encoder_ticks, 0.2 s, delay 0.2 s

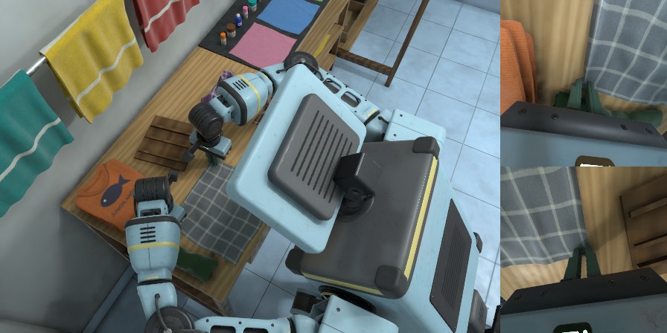R joints 133 24 -88 88 95 -94 -23, 567 -93 814, 0 0 -100, 100 -4 0, 10. L joints 133 28 -88 87 94 -94 -38, 587 137 814, 1 -1 -100, -99 11 -1, 10. Torso joints 229. Base. Camera 217 372 1811, 21 -43 -88, -91 -41 -2
3564,2317,1043,3051,3130,978,1788,10,3557,2370,1050,3033,3117,974,1617,10,229,0,0,2048

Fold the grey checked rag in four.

3562,2318,1041,3056,3129,979,1790,9,3555,2371,1049,3032,3118,974,1615,0,229,0,0,2048
